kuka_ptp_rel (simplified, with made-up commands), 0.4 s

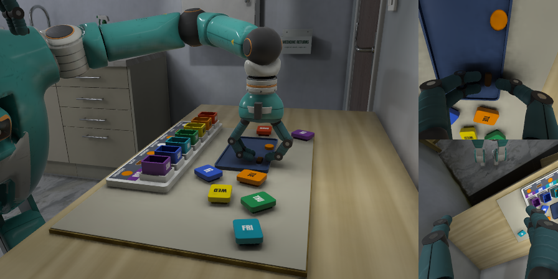R joints 153 54 -77 99 131 -101 -6, 370 -36 307, 0 0 -100, 0 100 0, 126, tips 0 -75 146, 12 74 147, -12 74 147. L joints 96 89 -72 91 -81 83 51, 526 413 19, 0 -1 -100, 90 43 0, 22, tips 0 20 130, 12 -19 130, -12 -19 131. Torso joints 384. Base. Camera 923 -162 310, -65 69 -33, 73 68 -3

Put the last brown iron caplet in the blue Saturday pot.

L: PTP_REL {A1 -0.06, A2 0.03, A3 -0.02, A4 0.00, A5 0.00, A6 -0.08, A7 -0.05}
L: GRIP(11.8)
L: SET_thumb({thumb_x 0.0, thumb_y -5.4, thumb_z -1.0})
L: SET_index({index_x 0.0, index_y 5.1, index_z 0.1})
L: SET_middle({middle_x 0.0, middle_y 4.5, middle_z 0.1})
